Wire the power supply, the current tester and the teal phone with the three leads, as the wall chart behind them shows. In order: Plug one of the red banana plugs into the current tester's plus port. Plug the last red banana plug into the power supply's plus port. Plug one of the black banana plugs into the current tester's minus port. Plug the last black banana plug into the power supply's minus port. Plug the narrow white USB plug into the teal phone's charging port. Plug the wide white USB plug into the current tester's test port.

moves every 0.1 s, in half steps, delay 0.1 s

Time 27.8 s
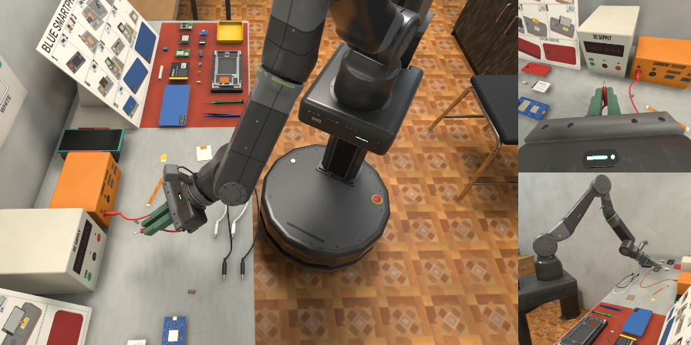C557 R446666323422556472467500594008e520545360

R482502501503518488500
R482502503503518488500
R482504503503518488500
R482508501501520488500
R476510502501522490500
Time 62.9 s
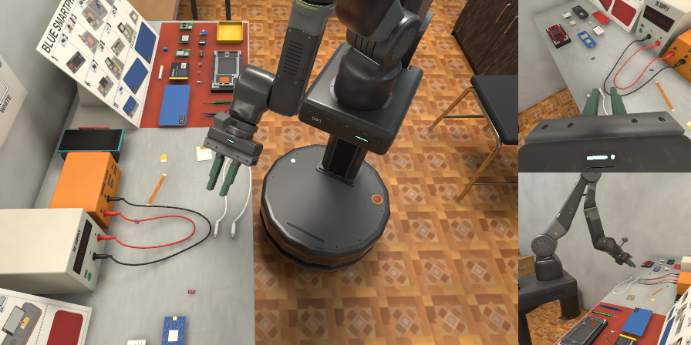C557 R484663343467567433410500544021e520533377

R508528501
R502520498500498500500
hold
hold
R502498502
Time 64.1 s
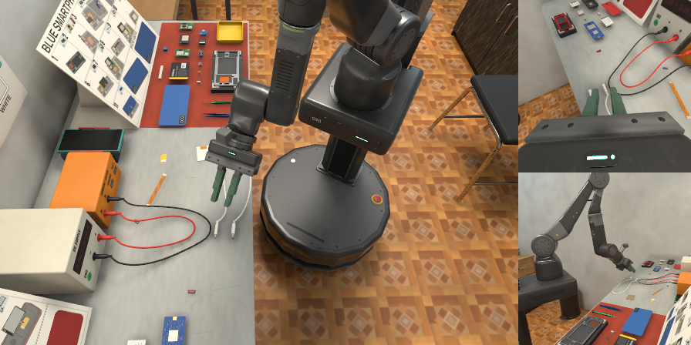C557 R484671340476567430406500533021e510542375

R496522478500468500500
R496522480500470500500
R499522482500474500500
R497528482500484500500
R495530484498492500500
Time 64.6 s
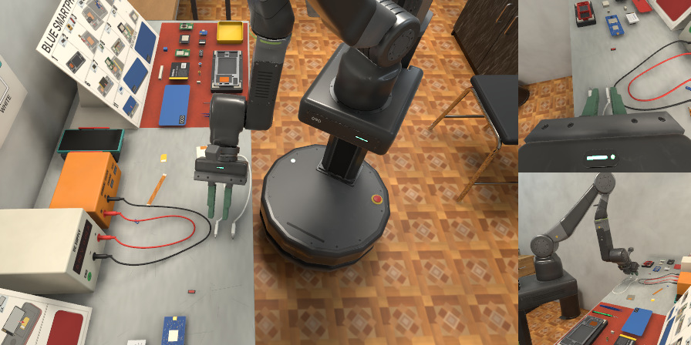C557 R483678334495567426400500507021e501550377

R497526490
R500520498500500500500
R502516500
R504512500
R508510501
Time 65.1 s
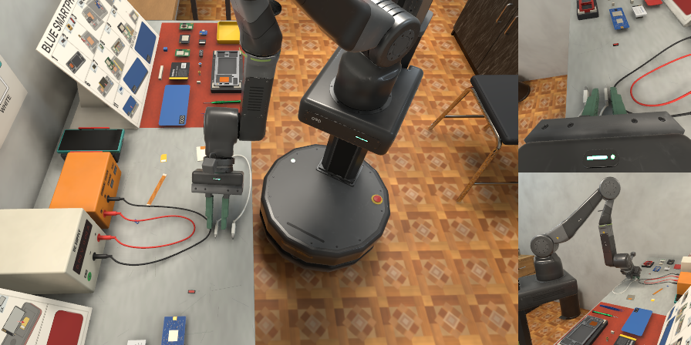C557 R482684332496567426400500505021e498555374

R510506501
R512504501
R510504501
R508504501
hold
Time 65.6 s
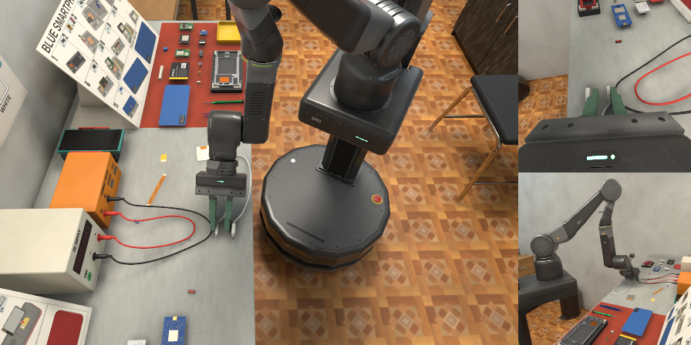C557 R484686332496567426400500505021e498557373

hold
hold
R506502500502500498479
hold
hold
hold
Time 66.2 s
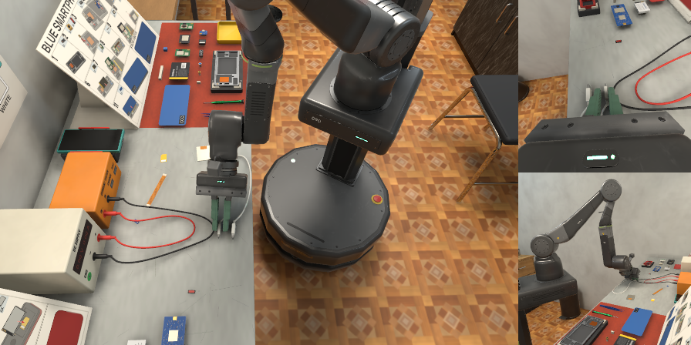C557 R484686332496567426400500506005e498557372

hold
R504502502500498500500
hold
hold
R504486502
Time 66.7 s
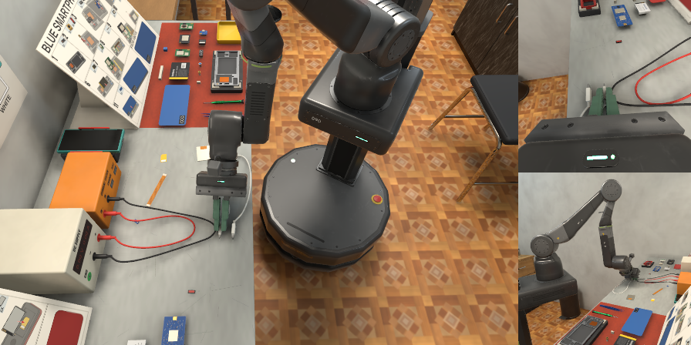C557 R484686332496567426400499505005e498557373

R504466502
R498440504500504502500
R495424506503508508500
R493420509503512514500
R491426511503516518500
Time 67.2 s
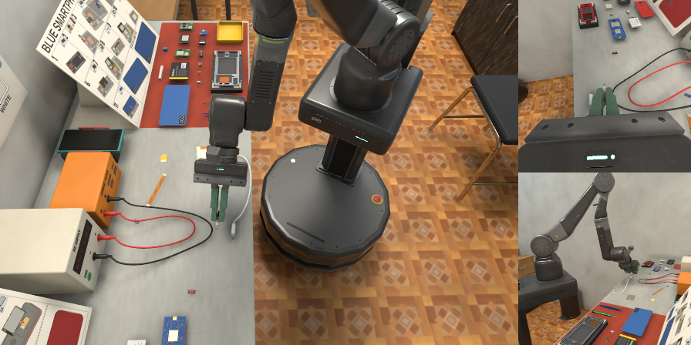C557 R483670333489568427401494510005e508542378

R487444513506520520500
R487460513506520520500
R487472511508520519500
R485478513508520519500
R485482515507518517500
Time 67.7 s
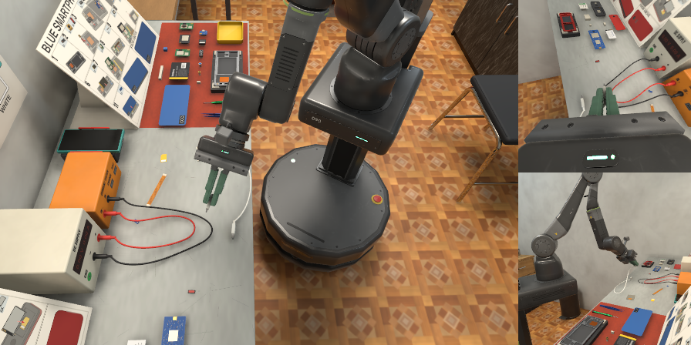C557 R479660337464567435407476527005e523532376

R485484517509518517500
R486484519509518517500
R486486519509518517500
R484486519511518515500
R482486522511518515500
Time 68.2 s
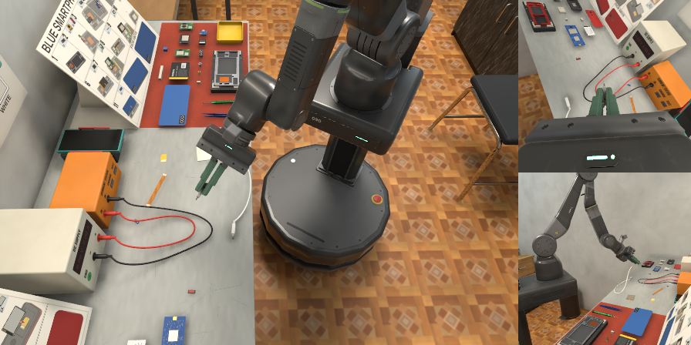C557 R474656341445565448417460538005e531528375

R482488526511518515500
R478488528511518515500
R477488532513520517500
R475488536515522517500
R471490540519522516500
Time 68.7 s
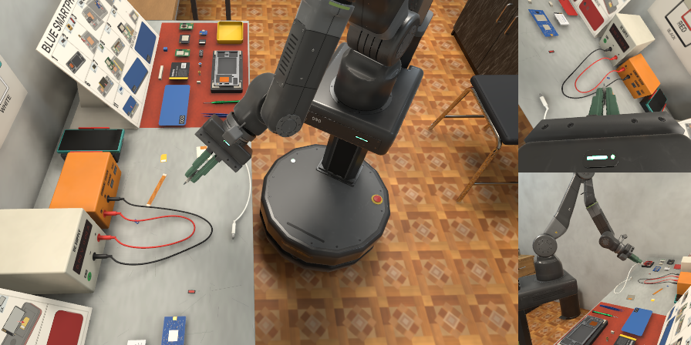C557 R468653349428560466432444546005e533527376

R466492547522524518500
R462494553522526518500
R463494557523526516500
R461496557523524514500
R462498555525524514500
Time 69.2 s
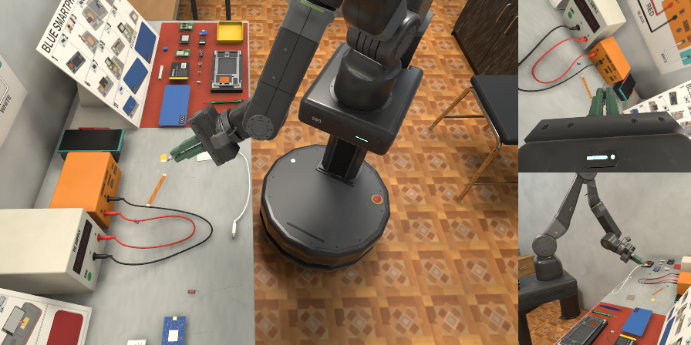C557 R458651363415552496452425546005e528529376

R464498553525524514500
R466498551525526514500
R468500547527526512500
R471504542529524510500
R473506540529524508500
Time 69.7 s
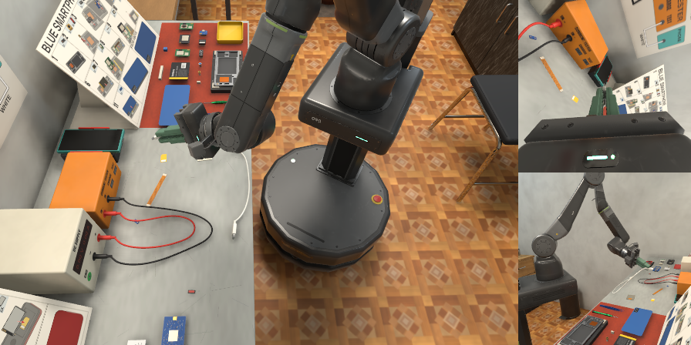C557 R448652375412539527471411534005e519537372

R475506538527524508500
R477508534527524506500
R477512532528524504500
R473522532528522502500
R467532533526520502500
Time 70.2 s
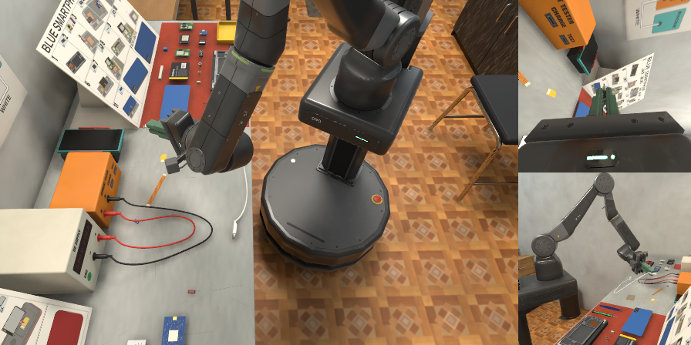C557 R441656385420525554480403514005e508550367

R462540527520516500500
R460542523514512499500
R463536515508506499500
R470528506
R480518502
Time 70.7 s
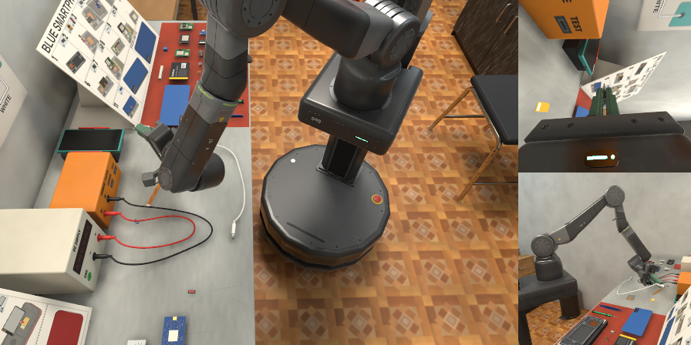C557 R430666390426518564480402505005e497564366

R488512501500500500500
R494506500
hold
hold
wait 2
R498508500
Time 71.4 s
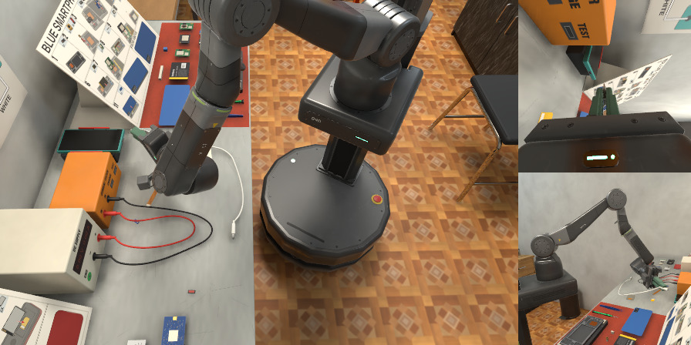C557 R428668390426518564480402505005e495567366

R492520501
R488528501500498502500
R488526499
R488524499
R488518501
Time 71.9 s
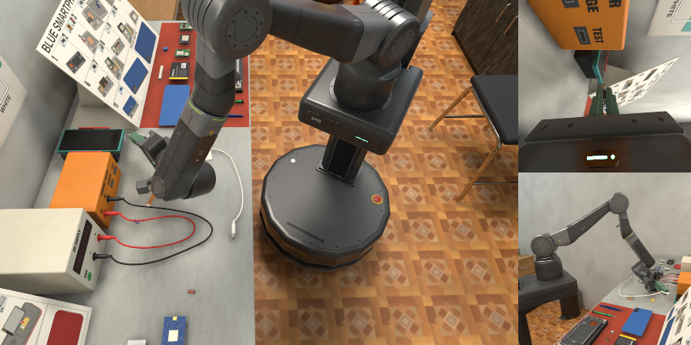C557 R425674389425517564481402504005e492573365

R488512501
R490504501
R490500499
R488500499
R488498501
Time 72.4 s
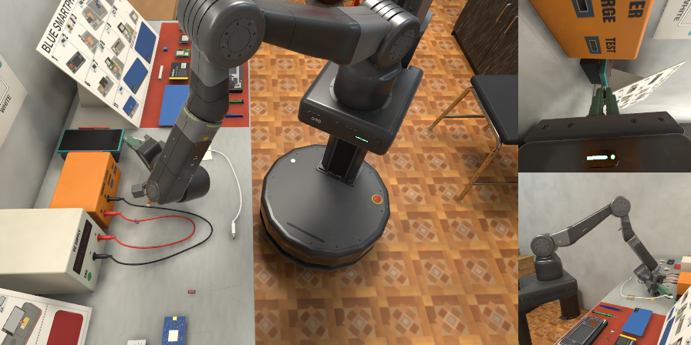C557 R422677389425518564481402504005e490576366

R486500501
hold
hold
R490498499
hold
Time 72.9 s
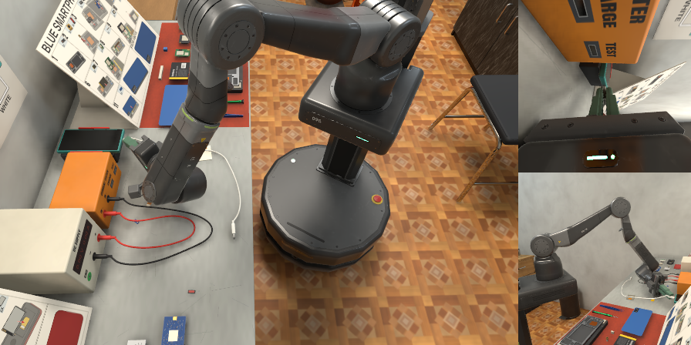C557 R421677389426517565481402504005e490577366

hold
R490498501
R486498499
R484498499
R482498499
hold
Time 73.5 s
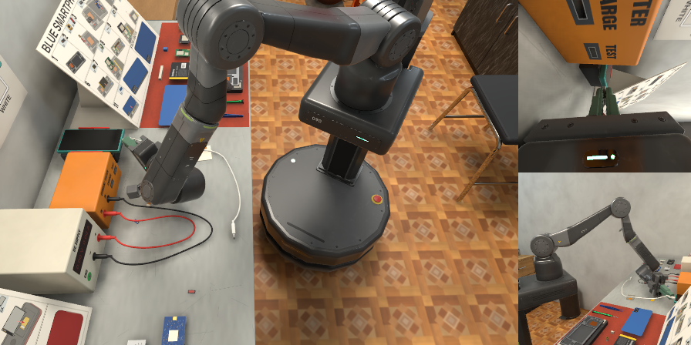C557 R420677389426517565481402504005e489577366

hold
R488498499
R494498500
R500498500
R504498500
R506498500
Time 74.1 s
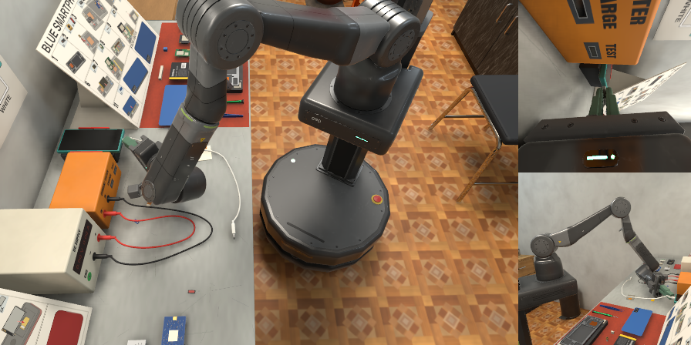C557 R420677389425517564481402504005e490577366

hold
hold
R502498500
R500498500500500498518
hold
hold
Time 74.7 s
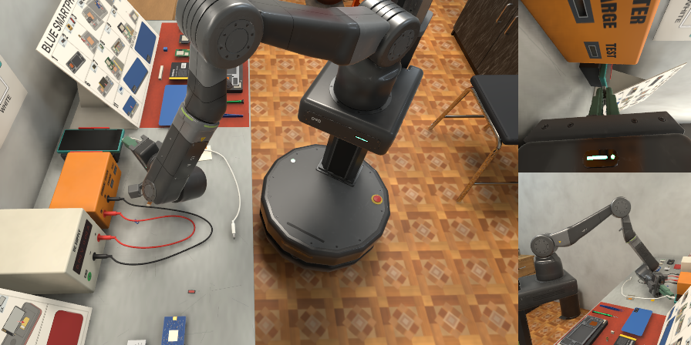C557 R420677389425518564481402504005e490576366

hold
hold
hold
R504498498
R507494483
R513488467
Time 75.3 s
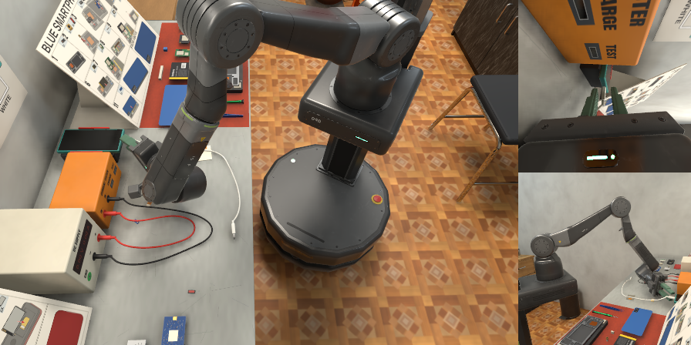C557 R421677388425518564480402504023e490576365

R518472454
R520454448498498502500
R517432459492492501500
R516420471484486501500
R520432478476480500500
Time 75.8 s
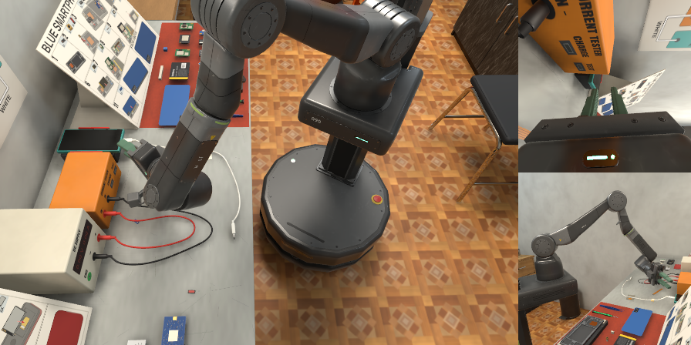C557 R425663377421521558481402509023e500563364

R526458478472476498500
R528476478472474498500
R530484477472474496500
R534490477471474494500
R536492477473474492500
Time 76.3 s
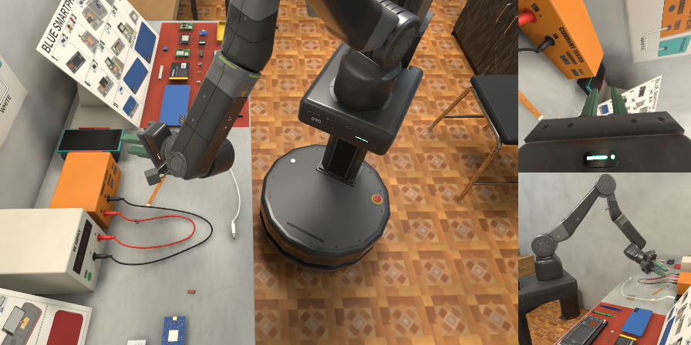C557 R432656370412536531473408529023e510546369

R538494477473474492500
R538494477473474490500
R538494477475474488500
R538496479475474486500
R540496477477474486500
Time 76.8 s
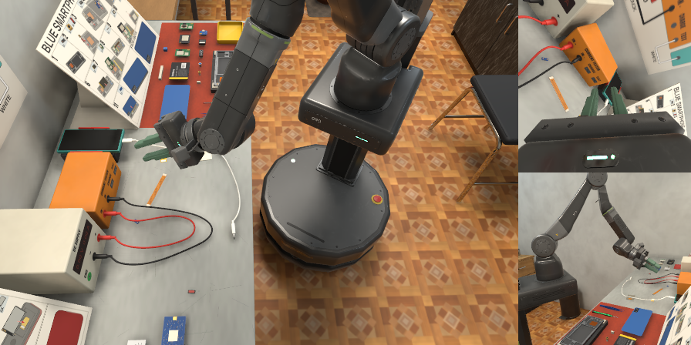C557 R442655364413548499456421541023e518536375

R540496477477474484500
R538496477479474484500
R537498481481474486500
R535500483483476485500
R533498483485478485500
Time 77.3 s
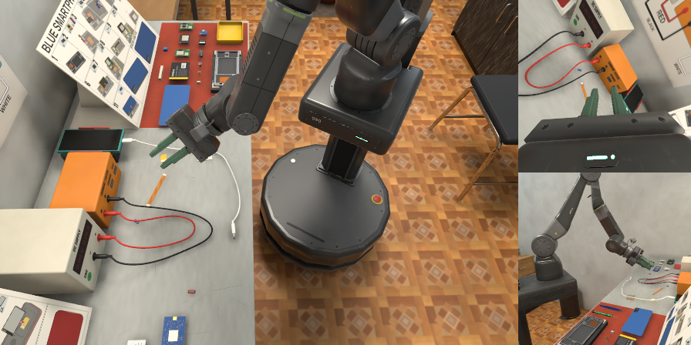C557 R452655358424558470435437542023e522531379

R533498483485480485500
R533500485487480485500
R531500485489480483500
R531500485489480483500
R531500485489480485500
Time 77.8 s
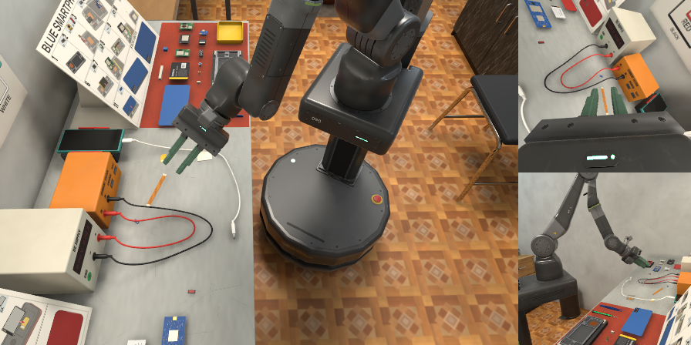C557 R460655354441564450419452535023e522530383

R533500485489480485500
R533502485491480483500
R533502485491480483500
R535502485490478481500
R537502485492478481500
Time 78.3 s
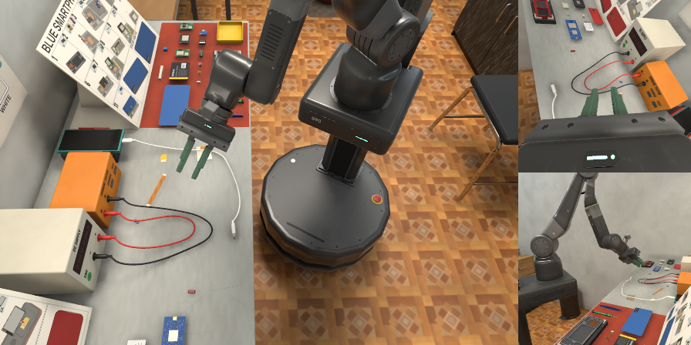C557 R468656350462567436408469522023e517530389

R541504485492476481500
R545506482492476479500
R553510482494476476500
R560512479496474476500
R560514477496474478500
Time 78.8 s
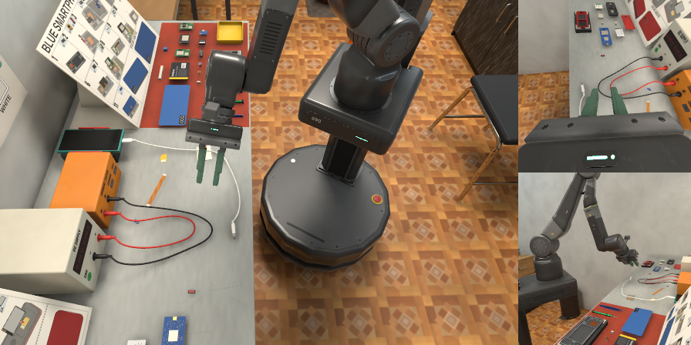C557 R481659345491568427401490502023e512532394

R552518478497478482500
R540526479497486488500
R529530482497492492500
R515526489500496496500
R505520494
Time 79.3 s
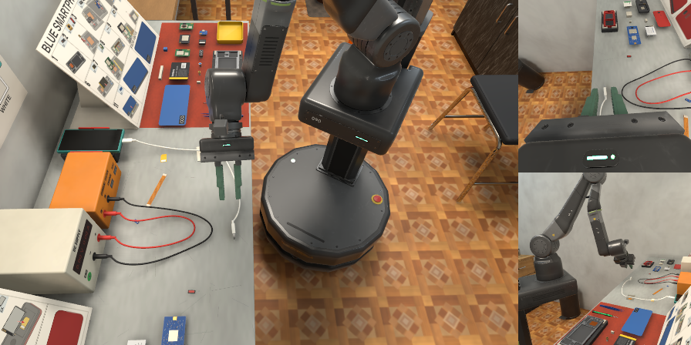C557 R490665340507567426400500491023e506538390

hold
R502502500
hold
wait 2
R503514492
R505530482500498500500
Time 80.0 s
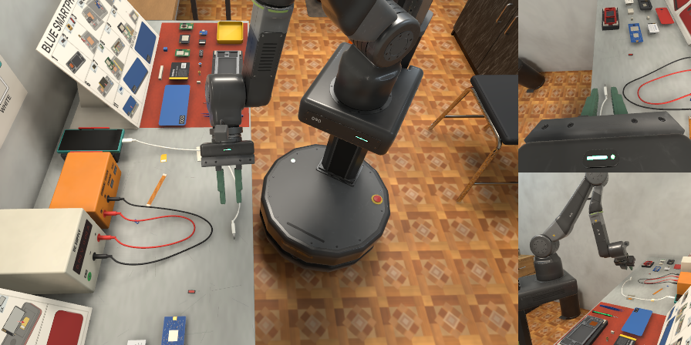C557 R490667340507567426400500491023e505540387

R504544474500496500500
R504550474
R504548478
R503542486
R503534494
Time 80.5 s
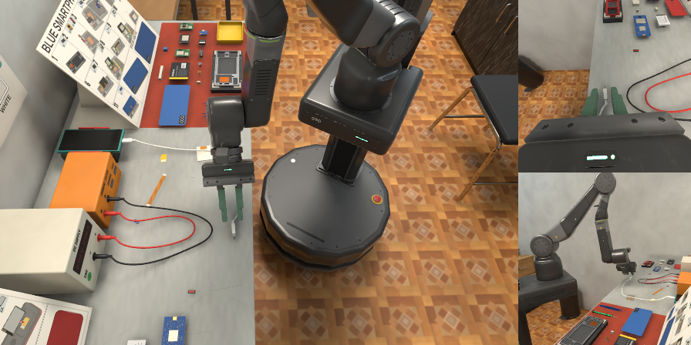C557 R491679333509567426401500489023e499551377

R502524498
R502518500
R502514502
R502508502
R502502500
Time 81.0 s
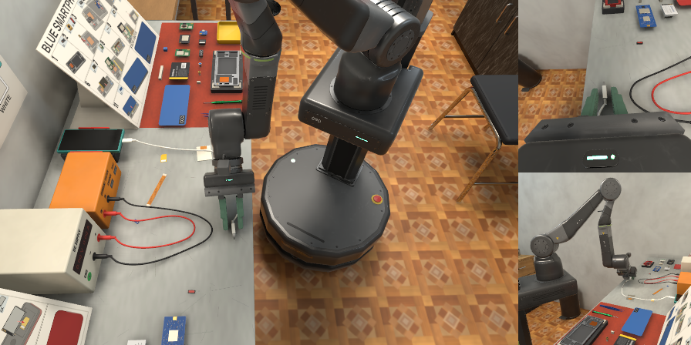C557 R491686333508567426401500489023e497556375

hold
R502498500500498500477
R502498502
hold
hold
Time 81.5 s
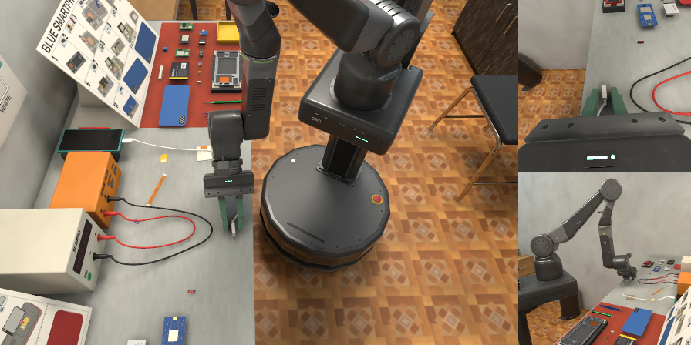C557 R491686333509567426401500488023e496556375

hold
hold
hold
hold
R502480502
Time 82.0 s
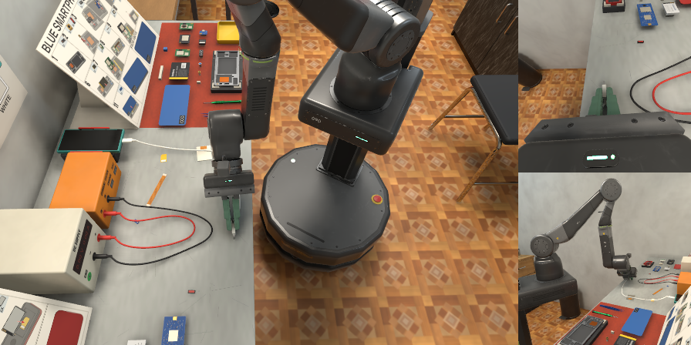C557 R491686333509567426401500488007e496556375

R500460502500502500500
R498436506500506496500
R495424508501510492500
R491422511503518484500
R489432511502524478500
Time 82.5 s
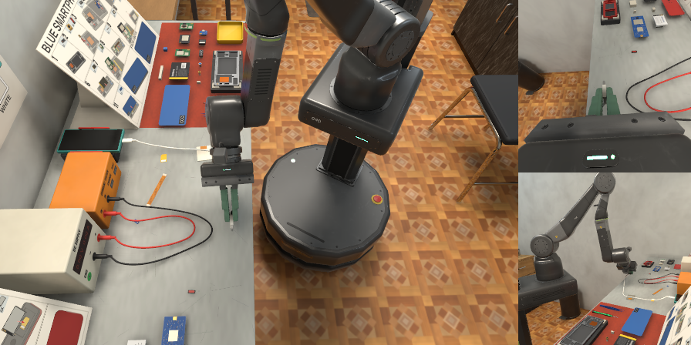C557 R490672334508568427400505494007e505542384

R489450511502526476500
R487466511502528474500
R487474511500530474500
R485478513498530474500
R483480515496528474500
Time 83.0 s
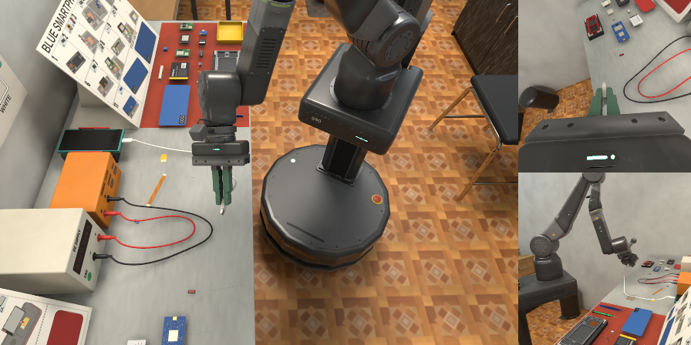C557 R486661337504567426406528520007e509535391

R481482516496528476500
R477484516494528476500
R477486518492530475500
R474488522492530475500
R472490522490530477500
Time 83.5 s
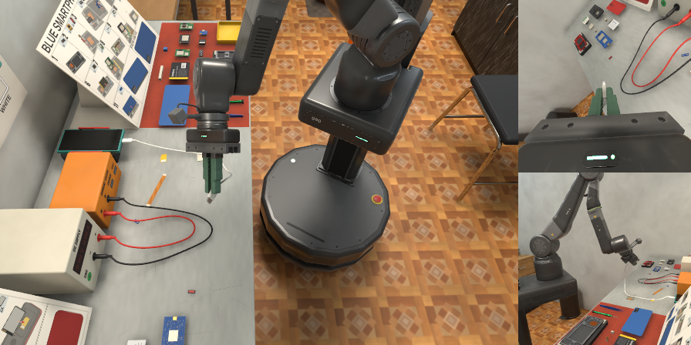C557 R480657341499563422424551541007e508534396

R468492523490530479500
R468492525488528479500
R464494527488528479500
R462494529486530479500
R462496529484530481500
